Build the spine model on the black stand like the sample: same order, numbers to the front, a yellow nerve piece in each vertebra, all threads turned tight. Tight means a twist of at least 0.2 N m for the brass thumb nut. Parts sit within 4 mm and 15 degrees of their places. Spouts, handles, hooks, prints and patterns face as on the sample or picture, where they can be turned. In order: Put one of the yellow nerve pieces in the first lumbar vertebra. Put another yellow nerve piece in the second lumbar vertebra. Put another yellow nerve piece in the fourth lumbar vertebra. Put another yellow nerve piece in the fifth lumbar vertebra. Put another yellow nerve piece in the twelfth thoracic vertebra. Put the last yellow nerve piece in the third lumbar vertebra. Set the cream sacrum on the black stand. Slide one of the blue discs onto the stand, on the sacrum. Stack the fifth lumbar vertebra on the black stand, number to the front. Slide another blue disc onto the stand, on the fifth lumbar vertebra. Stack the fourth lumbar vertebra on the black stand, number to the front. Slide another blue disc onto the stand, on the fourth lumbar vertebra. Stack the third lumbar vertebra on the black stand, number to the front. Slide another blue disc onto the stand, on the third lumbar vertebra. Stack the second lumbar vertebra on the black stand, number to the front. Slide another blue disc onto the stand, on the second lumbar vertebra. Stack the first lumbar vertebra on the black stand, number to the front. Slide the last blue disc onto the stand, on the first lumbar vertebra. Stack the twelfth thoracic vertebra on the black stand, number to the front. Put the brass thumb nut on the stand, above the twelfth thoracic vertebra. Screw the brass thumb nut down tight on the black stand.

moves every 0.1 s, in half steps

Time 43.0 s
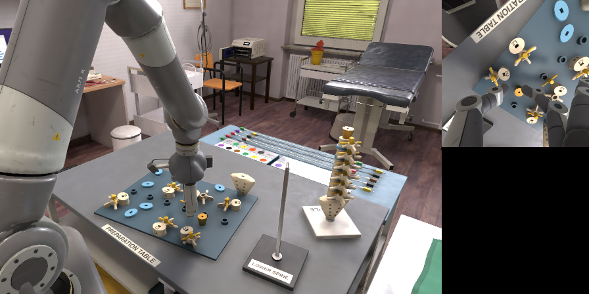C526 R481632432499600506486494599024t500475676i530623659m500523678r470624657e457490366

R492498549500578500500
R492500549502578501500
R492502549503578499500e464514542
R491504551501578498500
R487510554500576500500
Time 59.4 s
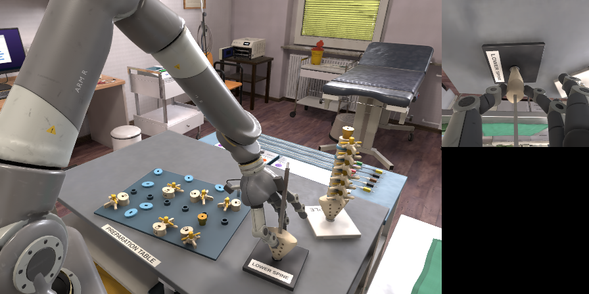C526 R539633402537591480555496584028t500473675i530594676m500524677r470594676e457497379

R501500498t500478508i500515492m500518507r500515492
Rt500451506i500521488m500543507r500521488
Rt500440499i500521487m500555502
Rt500452494i500518487m500546496r500516489
Rt500474494i500511491m500531493r500512490
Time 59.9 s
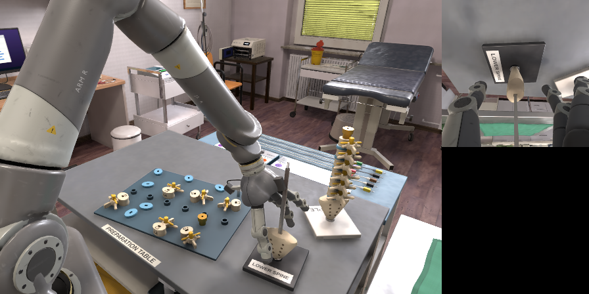C526 R539633402537591480555496584131t500420680i530619662m500574683r470616664e457497379

Rt500488496
Rt500493497r500503497
Rt500501498m500498498
R493498505t500510499m500489499
R486498511
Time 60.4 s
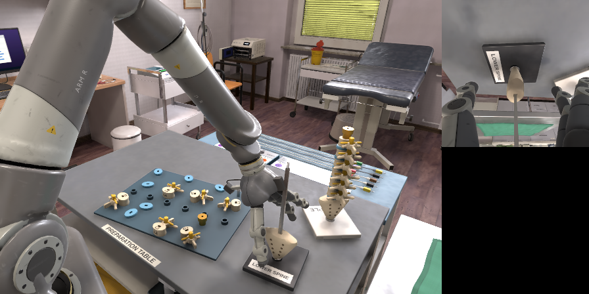C526 R539633402537591480555496584149t500413677i530622659m500585678r470621661e457497379

R478498518t500510499m500489499
R471498524t500508499m500488500
R465496530t500507499m500488500
R461496534t500507500m500487500
R465496534500498500500t500507500m500488500
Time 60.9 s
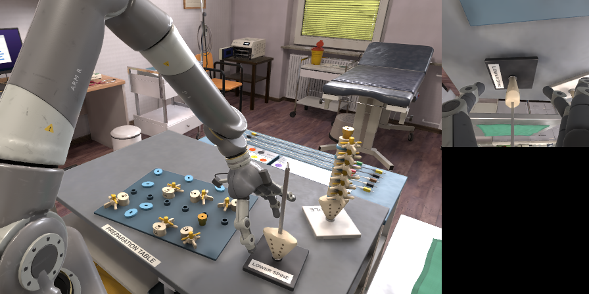C526 R530632409537591480555496584118t500426676i530622659m500566678r470621660e452497380

R470496534501496503500t500507500m500488500
R469496536503492504500t500508500m500487500
R467496540503488504500t500509500m500488500
R466494546504484506500t500509500m500488495
R468494551503482508500t500510500m500488490
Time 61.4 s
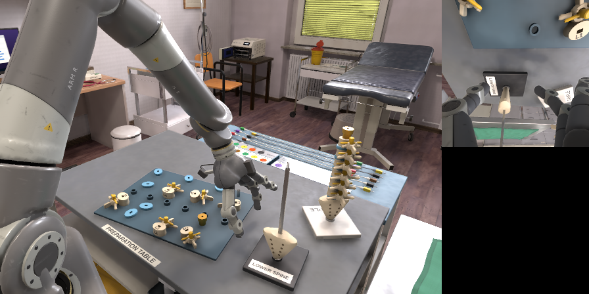C526 R521631420536592485547496588089t500436676i530622659m500548677r470621660e449496380

R470494552503480508500t500510500m500487483
R469496554505478509500t500510500m500495493
R472496553505476509500t500510500m500496493
R476496553504476511500t500511494m500499496
R478498554504476511500t500512489m500498496
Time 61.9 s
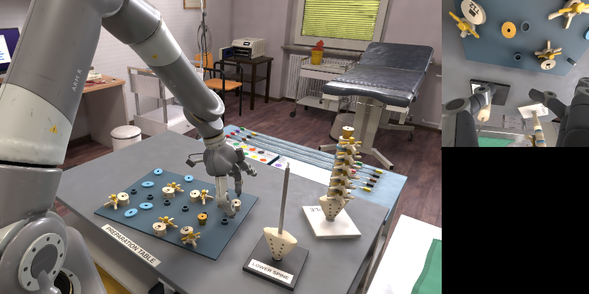C526 R513630435530595495527496596062t500450675i530622659m500535662r470621660e451496379

R480498555504474511500t500512485
R482498556501474512500t500509490m500498499
R484498557501474512500t500505501i500500499m500494498r500502499
R484502557501474512500t500499500i500503497m500501500r500504497
R484504555501474512500t500500497i500503497m500501501
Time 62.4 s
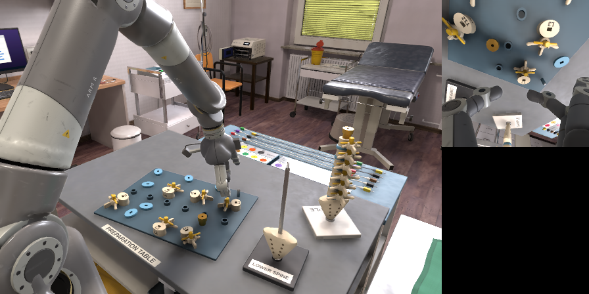C526 R508630451521598502503497600045t500463665i530620661m500531659r470622659e458499382

R488504556501476512500t500499496i500503497m500503501
R490506557501476512500t500500495i500503497r500501499
R490508557499474511500m500501500r500502498
R490512557499474511500i500503497
R492518558500476509500
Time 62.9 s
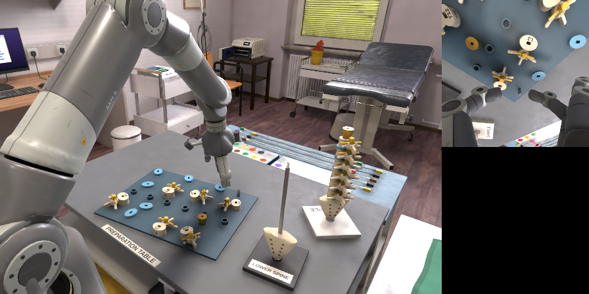C526 R504632467509599505479497598048t500463658i530619662m500534660r470623659e466508388

R494522557498478508500i500506495
R494526553498480508500i500507494
R496532549498482508500
R499538539499484506500
R499542530500488504500
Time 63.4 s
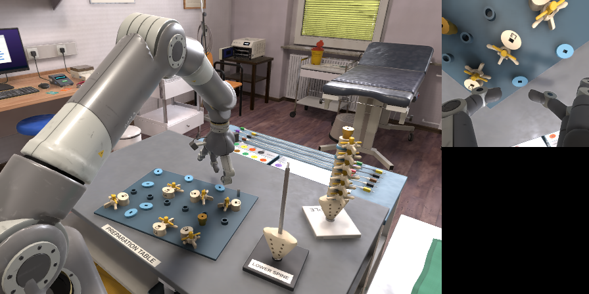C526 R503640481501600503461498592048t500463658i530624658m500534660r470623659e472522397

R499540520500490504500
R499534511501492503500
R500526504
R499518502500500500500
R500508500
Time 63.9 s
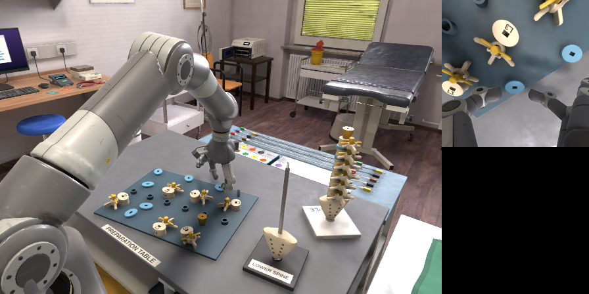C526 R503648484499600503456497590048t500463658i530624657m500534660r470623659e475530401

hold
hold
hold
R500508500
R500516500
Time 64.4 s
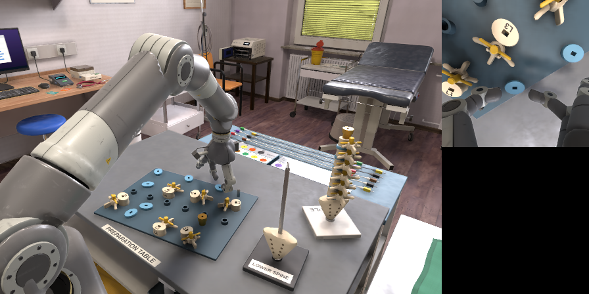C526 R503649484499600503456497590048t500463658i530624657m500534660r470623659e475530401

R500518500
R500514500t500504500m500496500r500502498
R500508500t500506501m500494500
R500504500t500503499i500499501m500495498r500501499
Rt500501500i500500499m500497500r500502498
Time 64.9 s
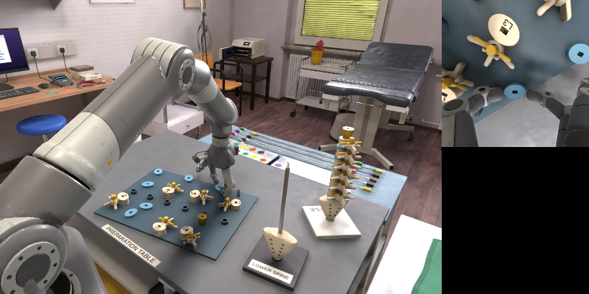C526 R503653484499600503456497590040t500467658i530624657m500530660r470622659e475532402

Rt500506500m500495500
Rt500505500i500501499r500503497
Rt500505500
R500498500t500502498i500503497m500494497r500502498
R500480500t500506496i500499501m500487494r500499501
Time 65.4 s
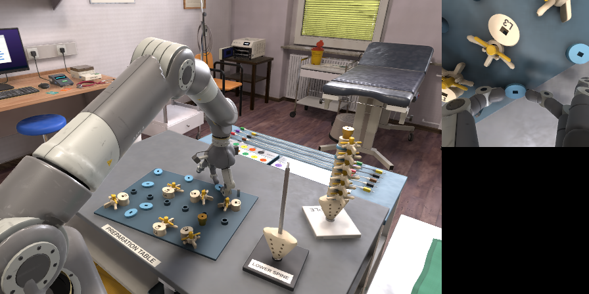C526 R503653484499600503456497590036t500469659i530622660m500529661r470621660e475532402

R500458500t500510495i500494505m500481491r500495504
R500438496500508500500i500492506r500493506
R503428490500520500500t500512495i500492506r500492506e479458483
R506414483500534500500i500493505r500492506
R512404475500546500500i500492505r500493505
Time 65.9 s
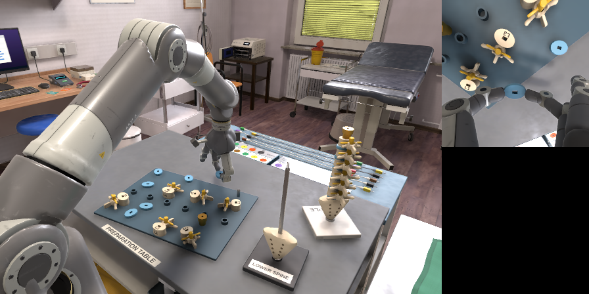C526 R503635482500600503470497595036t500468658i530612667m500528660r470612667e471521397

R518402464499554502500
R518410458499558502500i500494504r500498501
R521418452497560501500i500494504
R523424449497560501500i500494503r500499500
R525430443500562500500i500498501r500496502
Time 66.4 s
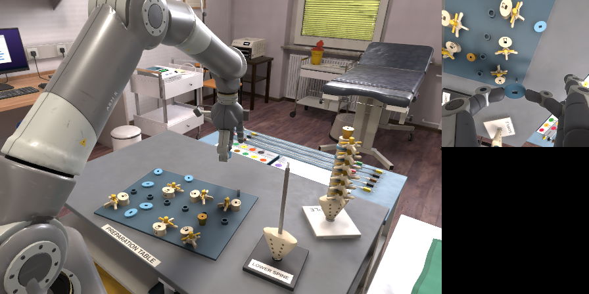C526 R509611470501600503525496597036t500468658i530602673m500528660r470607670e465506386

R528436438500564500500i500499500r500495503
R528440438497564501500i500498501r500494503
R529446436497566501500
R530450434499566502500
R531450431499564502500i500498501r500496502
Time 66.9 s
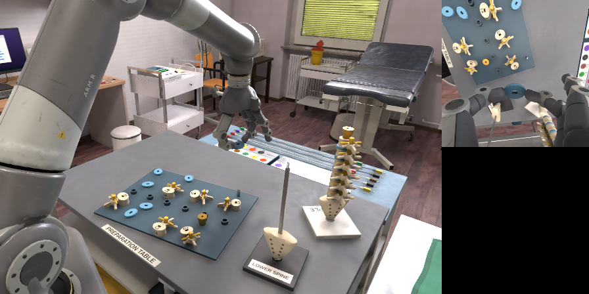C526 R517595453503600503577496563036t500468658i530599675m500528660r470600674e460495375

R534454430497564501500
R532458429498564499500
R534460425498564499500i500499500r500497501
R536462422499562502500
R538466418499560502500i500498500
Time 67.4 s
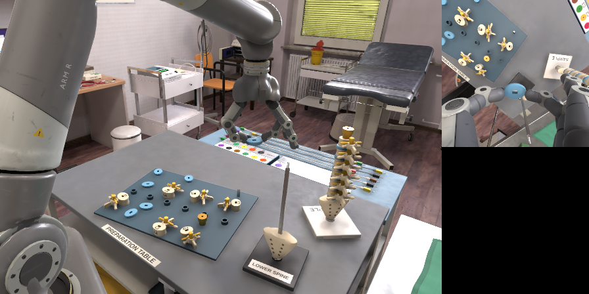C526 R526583432503600501600497507036t500468658i530597675m500528660r470596676e456489364

R539468415497558501500i500497501r500499500
R539470410498556499500
R542476409498552499500
R539486416499540502500
R533496432499530502500
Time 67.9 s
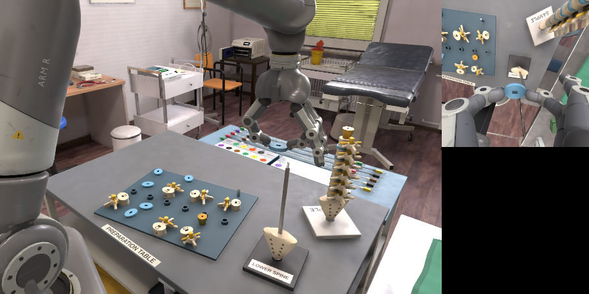C526 R537576408502600499591498458036t500468658i530595676m500528660r470594676e455485355

R523506453498518499500
R511510472498508499500
R504508487
hold
hold
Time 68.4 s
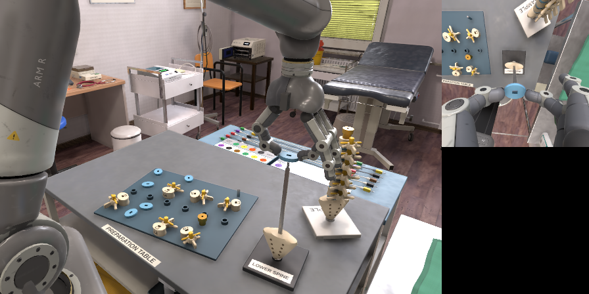C526 R540578401502600498587497450036t500468659i530595676m500528660r470594676e456485354

hold
R502508501497498501500
R502518501
R502522501
R500520500
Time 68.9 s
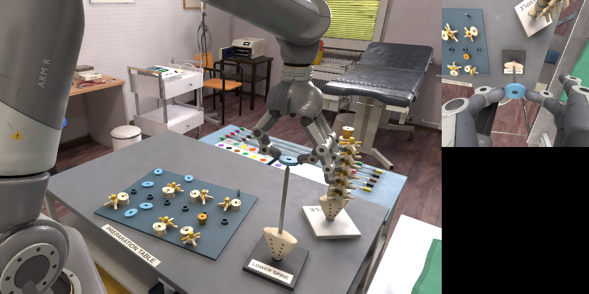C526 R541581401502600497587497451036t500468659i530595676m500528660r470594676e457486355

R500518500
R500518500
R500520500497500501500
R500524500496500503500
R501532503491500505500
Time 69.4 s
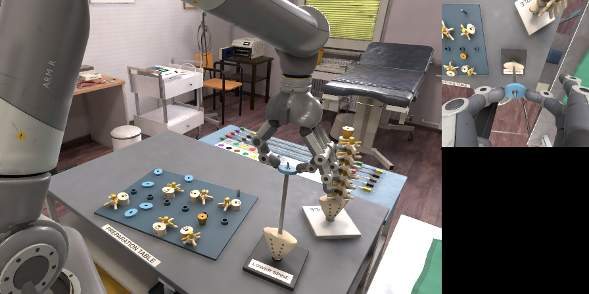C526 R541587401501600495587497451036t500468659i530595676m500528660r470594676e458487357

R501540503482500509500
R503550504472500515500e537544574
R503558504467500517500
R503562504466500519500
R504560500470500516500t500509497m500493500
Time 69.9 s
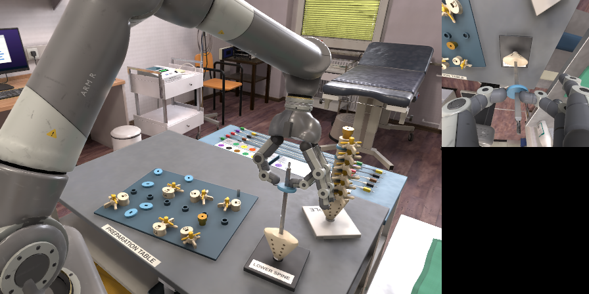C526 R540600402487595471587497452021t500472657i530595676m500516654r470594676e469499376

R503558499479500512500t500507498m500497502
R501552498490500506500t500506498m500500503
R500562496t500503498m500501502
R502576496t500502499m500503502r500501500
R502578496t500501499i500504498m500503502r500504498
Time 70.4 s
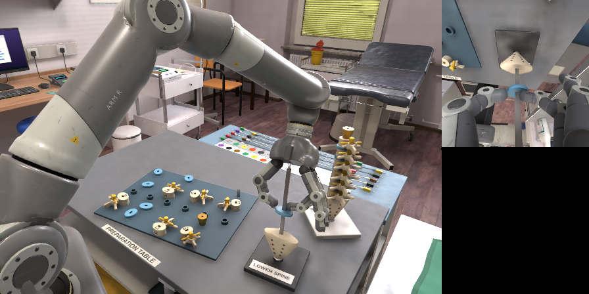C526 R540616402481590462588498452021t500473658i530595676m500517657r470595676e476510385

R502570496i500508496m500504502r500508496
R502550496501506498500t500500499i500512494r500511494
R503530499501510498500i500513493m500503502r500513493
R503520499501510498500t500500501i500512493r500512493
R501516498501506498500i500510494m500502501r500510494
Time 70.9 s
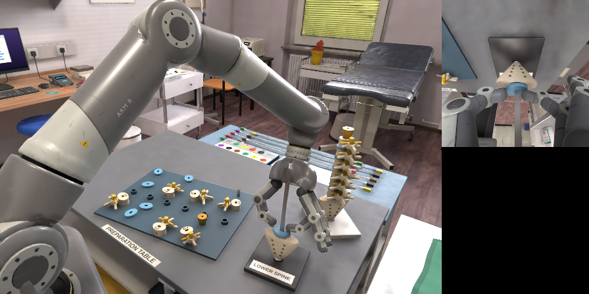C526 R541629401480590462585497447025t500473657i530609669m500521659r470609668e479516388

R500510500502504501500t500500501i500515488m500504501r500514489
Rr500512490
Rt500501500m500505503
R498506499m500506504
Ri500502499m500506505r500502499
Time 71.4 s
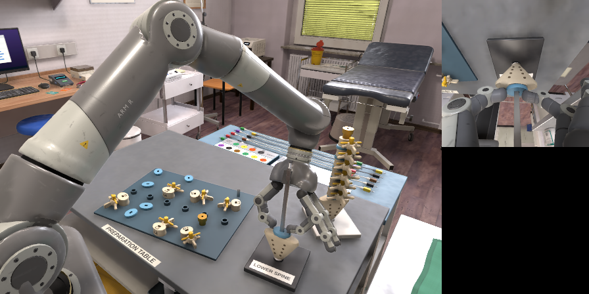C526 R541629401479591464584497445026t500473658i530624657m500522657r470624657e480516388

R502500501500500500500m500507505
Rm500507506
Rm500507505
hold
Rm500506504
R498506499
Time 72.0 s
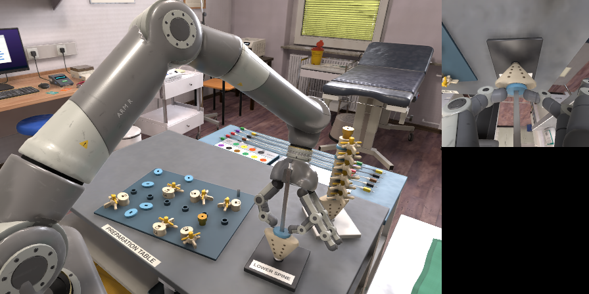C526 R541629401480591464584497445029t500473658i530625657m500525660r470625657e479516388

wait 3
Rm500500501
Rt500492508m500506506
Rt500473519m500527518
Rt500449520m500552521
Rt500447512m500565517
hold
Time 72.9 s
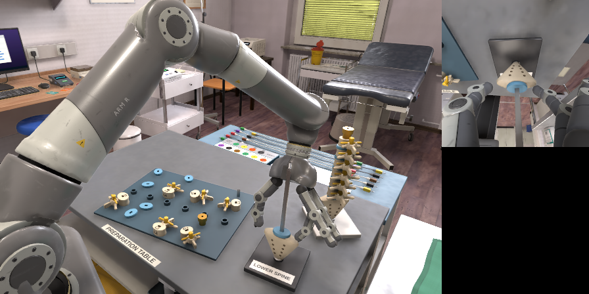C526 R541629402480591463584496446110t500431680i530625657m500564682r470625657e479516388

Rt500480498
Rt500488497m500508498
hold
R501498503t500500498m500497499
R506490516t500511499m500488499
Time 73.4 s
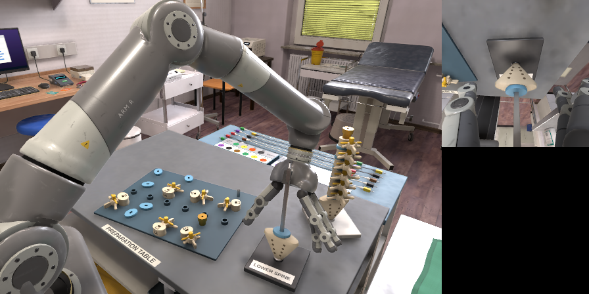C526 R541629401479591464584497445152t500409677i530625657m500590679r470625657e480516388

R509482536
R499478553t500510499m500490499
R483474563500498500500t500508499m500489500
R467476559501490498500t500507499m500487500
R454482553503482499500t500506500m500487500
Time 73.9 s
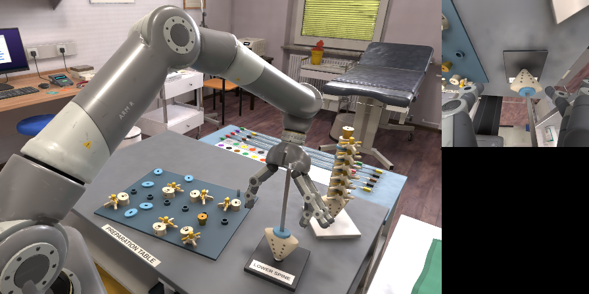C526 R538623415481591463585497448123t500424676i530625657m500570678r470625657e477518391

R436484553505468498500t500507500m500488500
R419484556508456497500t500507500m500488500
R409486554508450497500t500508500m500487500
R411490550507446499500t500509500m500488500
R415492543509444500500t500509500m500495500
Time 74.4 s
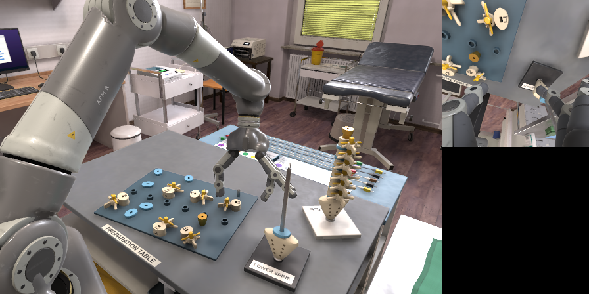C526 R518620430498594465599497487096t500433676i530625657m500552678r470625657e460508390

R415494538509442500500t500510500m500495500
R414496536511440501500t500510500m500496500
R417498533510438503500t500510500
R418500531510438503500t500510500
R417500529509438504500t500499500m500496500
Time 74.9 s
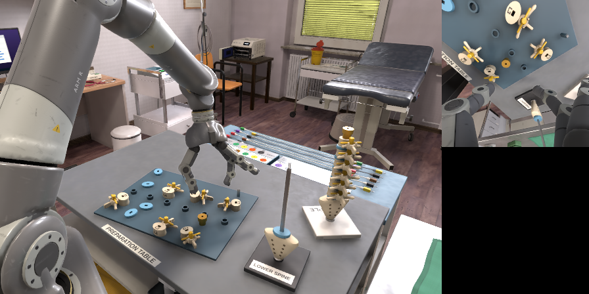C526 R495619440514596478590497544077t500446676i530625657m500546678r470625657e447497382

R418502527508438506500t500505500i500497502m500488499r500497502
R420502528509436509500t500501500i500499500m500499500r500499500
R420504528507436508500t500509499i500499501m500492499r500499501
R420506528507438508500t500503500i500505496m500507501r500502498
R418508527506438510500i500505496
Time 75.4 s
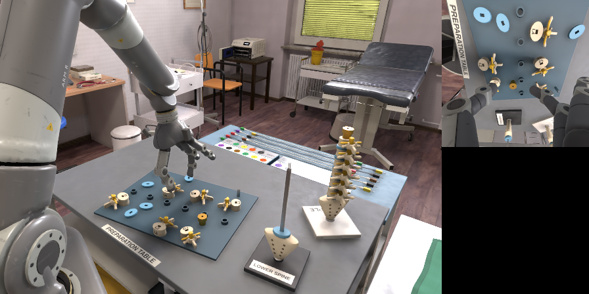C526 R472620448517598494548497587064t500452676i530621660m500539678r470625657e442492376

R419508525504438511500i500504496
R419510525502440510500i500502498m500503500
R416512526502440510500r500503497
R414516525501442512500r500503497
R414518525499444511500r500503497
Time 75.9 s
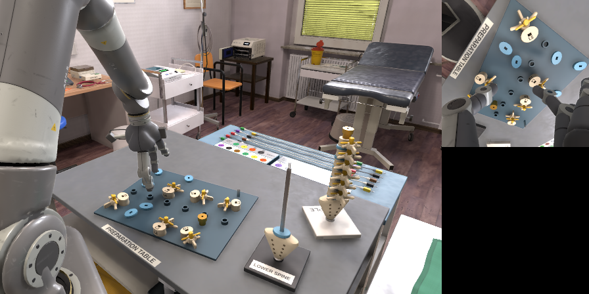C526 R449624455508600504492497600072t500451676i530625657m500546678r470618662e442492376

R411524528497446510500r500506494
R411532528498450508500
R420540523498456508500
R434544517499466506500
R458542513500480504500
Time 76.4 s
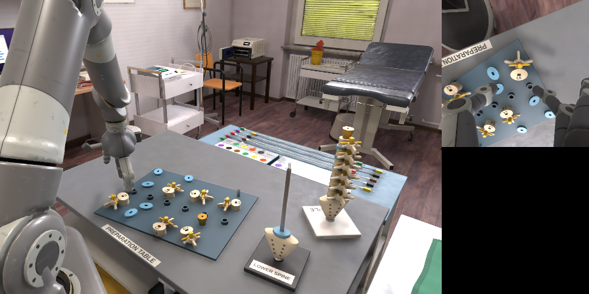C526 R426633462499600503450497586072t500451676i530625657m500546678r470619662e441499386

R479534506501490503500
R493520501
hold
hold
R503498499500500500500
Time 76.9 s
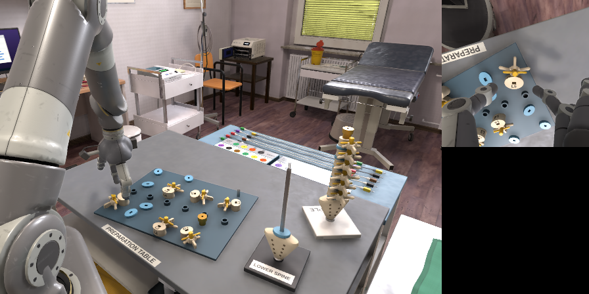C526 R423638463498600503446497584072t500451676i530625657m500546678r470619662e441502390

hold
R500502500t500504500m500496500
R500512500t500505500m500495500
R502524501t500501500m500498500
R502532501t500505499i500498502m500493499r500504496
